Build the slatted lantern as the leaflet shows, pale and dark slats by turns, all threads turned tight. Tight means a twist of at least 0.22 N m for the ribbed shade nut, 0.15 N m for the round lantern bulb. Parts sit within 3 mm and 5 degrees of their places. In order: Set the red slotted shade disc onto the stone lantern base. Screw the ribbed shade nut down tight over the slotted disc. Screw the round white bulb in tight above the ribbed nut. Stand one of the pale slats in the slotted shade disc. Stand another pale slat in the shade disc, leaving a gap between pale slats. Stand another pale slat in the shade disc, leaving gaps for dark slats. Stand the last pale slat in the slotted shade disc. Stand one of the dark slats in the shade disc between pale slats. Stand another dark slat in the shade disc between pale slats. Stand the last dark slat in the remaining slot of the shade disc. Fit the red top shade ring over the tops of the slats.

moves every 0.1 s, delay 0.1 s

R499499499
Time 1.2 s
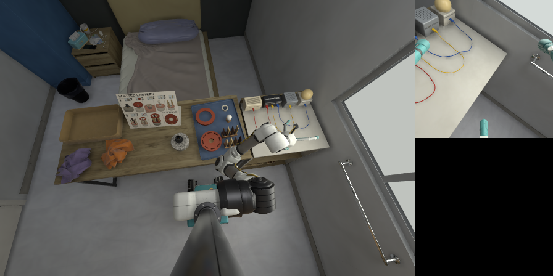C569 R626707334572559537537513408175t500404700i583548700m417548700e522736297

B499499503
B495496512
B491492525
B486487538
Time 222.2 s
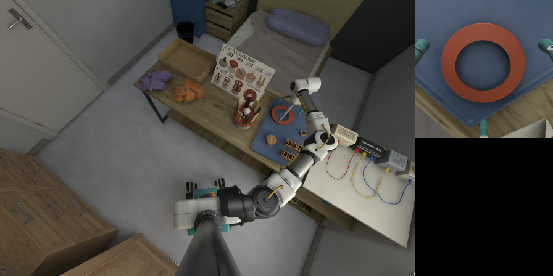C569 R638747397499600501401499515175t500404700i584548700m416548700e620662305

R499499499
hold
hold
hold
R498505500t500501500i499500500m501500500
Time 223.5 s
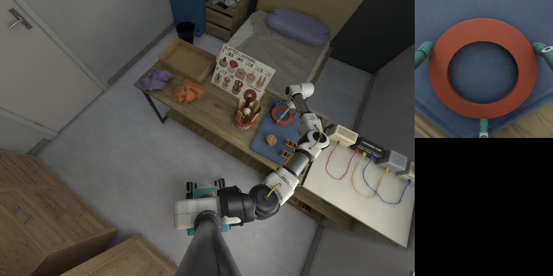C569 R638759398500600500401500515161t500412702i575543703m426543702e616668308

Rt500508501i489493502m510493502
Rt500509501i488493502m512493502
Rt500510502i486492503m514492503
Rt500511503i484491503m515491503
Rt500512503i483490504m517490504
Rt500514503i481489504m518489504
Rt500515503i479488504m520488504
Rt500516503i478487504m522487504
Rt500517504i476486504m524486504
R498494498t500518504i474484504m525485504
R498486498t500520504i472483504m527484504
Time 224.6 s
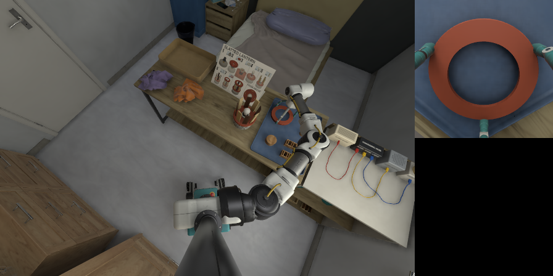C569 R638759398500600500401500515158t500414701i573543702m427543702e616668308

R498472498502499498500t500521504i471482504m529483504e506488494
R496456497507496496500t500522504i469482504m531482504
R494446496511493493500t500524504i467481504m532481504
R492443494514490491500t500525504i466480504m534481504
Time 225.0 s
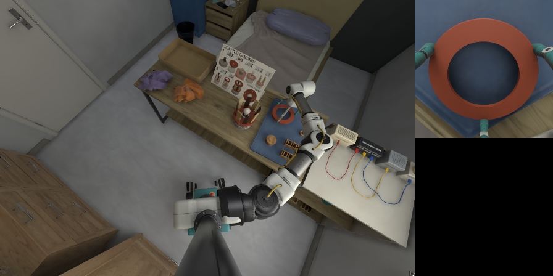C569 R638751398503600504401502513158t500414701i573543702m427543702e623663301

R489446493515489489500t500526504i464478504m536480504
R486449494516488488500t500527504i462477504m537478504
R483450493516487487500t500528504i460476504m539477504
R480451492515487487500t500529505i458475504m540476504
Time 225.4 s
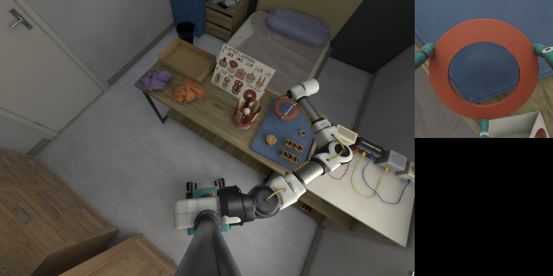C569 R635733398514596523401514502157t500415701i573543702m427543702e632659287

R475449492513486488500t500530504i457474503m542475503
R468447493509485490500
R461446493505484492500
R453450492501484494500
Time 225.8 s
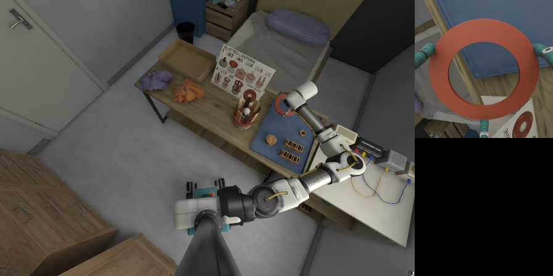C569 R628716397521590539405528488157t500415701i573543702m427543702e635656279

R447457491499484496500
R442464490498484497500e497492509
R438472490496483498500e494493515
R436478491494483499500e491491522
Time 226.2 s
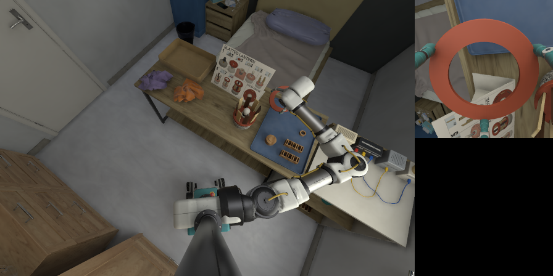C569 R610702395519589543410533471157t500415701i573543702m427543702e634654282

R437484492490484500500
R442487493486485502500
R447488494483486504500
R450490495481487505500
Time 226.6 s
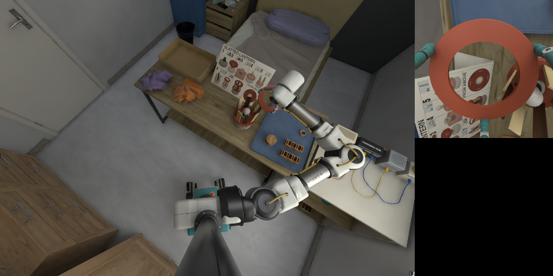C569 R590697391511593535417528452157t500415701i573543702m427543702e629650293

R451493496480487505500
R450496496480487504500
R452504496481488503500
R455515496483490503500
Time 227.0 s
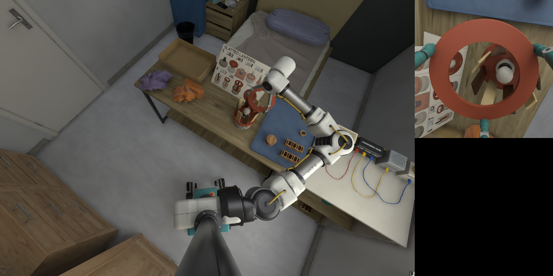C569 R576696389503599517423513437157t500415701i573543702m427543702e622648303

R465523496488493502500e480503523
R478524497493496501500i456475503m541476503
R490518497
hold
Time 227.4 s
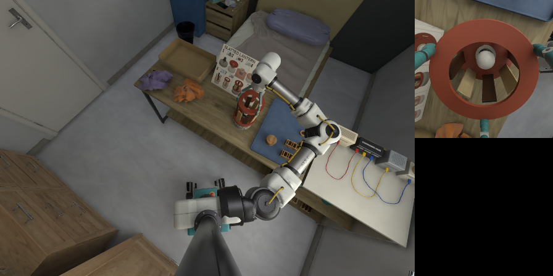C569 R563704387500600500430500429157t500415701i573543702m427543702e614649312

hold
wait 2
R499499499
R498501500499500499500
R497503500499500498500
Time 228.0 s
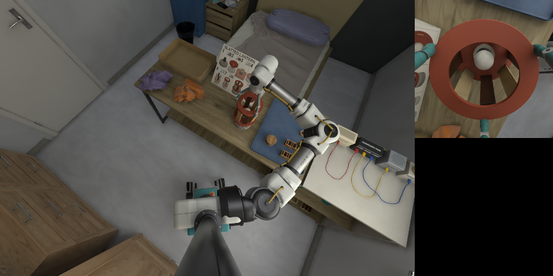C569 R563705387500600500430500429157t500415701i573543702m427543702e614650313

R495504500498500496500
R495505500499500496500i456474503m542477503
R496504498500500496500
R498502495502500498500
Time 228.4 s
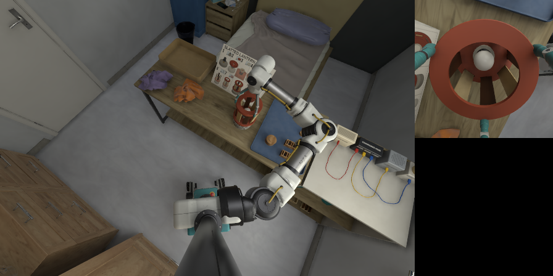C569 R562707387504600498430501429157t500415701i573543702m427543702e612650315

R500501493503500499500
R503500493504500501500
R505500495504500502500
R506500499504500503500
